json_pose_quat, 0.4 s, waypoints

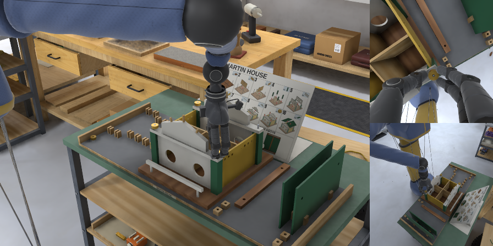R 640 -472 197, 0 -1 -100, -51 -86 1, 18, tips 0 -19 177, 15 21 179, -15 22 178. Base. Camera -241 -1312 968, 58 65 -49, 73 -68 -3
{"arm": {"position": [0.640, -0.472, 0.197], "rotation": [0.004, 0.965, -0.263, 0.000], "gripper": 0.018, "thumb": [0.000, -0.019, 0.177], "index": [0.015, 0.021, 0.179], "middle": [-0.015, 0.022, 0.178]}, "base": [0.000, 0.000, 0.000]}

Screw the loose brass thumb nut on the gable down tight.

{"arm": {"position": [0.642, -0.474, 0.196], "rotation": [0.004, 0.829, -0.559, 0.002], "gripper": 0.001, "thumb": [0.000, -0.006, 0.171], "index": [0.015, 0.010, 0.174], "middle": [-0.015, 0.011, 0.174]}}
